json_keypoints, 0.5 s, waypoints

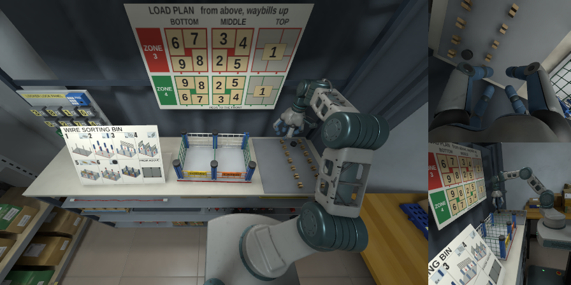R 566 -205 995, 0 1 -100, 23 97 1, 41, tips 0 -31 157, 31 0 157, 0 30 157, -31 0 157. Base. Camera 17 165 1552, 65 2 -76, 2 -100 0
{"arm": {"points": [566.5, -205.4, 1115.0, 559.1, -234.6, 994.9, 573.4, -174.8, 995.2], "thumb": [0.0, -30.5, 156.9], "index": [30.6, 0.0, 157.0], "middle": [0.0, 30.0, 156.9], "ring": [-30.5, 0.0, 157.3]}, "base": [0.0, 0.0, 0.000]}

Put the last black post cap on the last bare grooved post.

{"arm": {"points": [593.3, -313.1, 1074.0, 589.4, -343.8, 954.0, 598.4, -283.0, 953.9], "thumb": [0.0, -30.6, 156.9], "index": [29.8, 0.0, 156.9], "middle": [0.0, 29.6, 156.8], "ring": [-30.6, 0.0, 157.3]}}
